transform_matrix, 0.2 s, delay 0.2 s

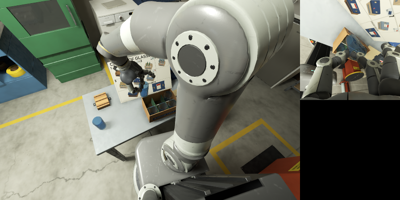R 429 91 241, -1 -32 -95, 69 -68 23, 0, tips 0 -12 175, 30 98 175, 0 8 177, -30 95 175. Base. Camera 7 140 773, 52 -13 -84, -24 -97 0
matrix: 0.721 0.693 -0.013 0.429 0.653 -0.685 -0.324 0.091 -0.234 0.225 -0.946 0.241; gripper: 0.000; thumb: 0.000 -0.012 0.175; index: 0.030 0.098 0.175; middle: 0.000 0.008 0.177; ring: -0.030 0.095 0.175
base: 0.000 0.000 0.000

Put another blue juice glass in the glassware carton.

matrix: 0.922 0.358 -0.146 0.419 0.302 -0.902 -0.308 0.012 -0.242 0.240 -0.940 0.224; thumb: 0.000 0.004 0.167; middle: 0.000 -0.018 0.162
